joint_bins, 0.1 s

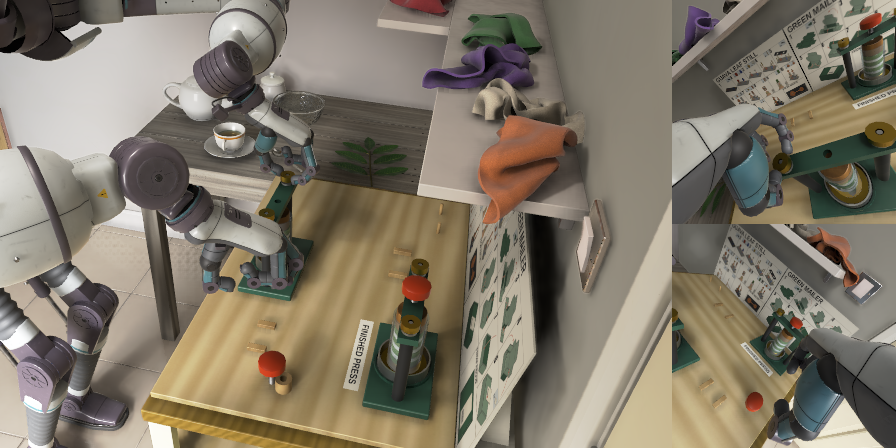R joints 104 70 -77 119 68 -60 32, 687 -276 230, 2 1 -100, 93 37 2, 29, tips 24 24 134, 25 92 135, 8 54 93. L joints 114 45 -95 130 48 -95 102, 621 104 187, 2 2 -100, -96 -29 -2, 5, tips 9 -40 134, 41 -74 135, 9 -56 87. Torso joints 454. Base. Camera 936 -907 841, -16 80 -58, 97 24 6

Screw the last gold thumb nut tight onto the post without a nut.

128 128 128 128 128 128 128 61 128 128 128 128 128 128 128 128 128 128 128 128 128 128 128 128 22 132 130 128 126 126 128 128 128 128 128 128 128 128
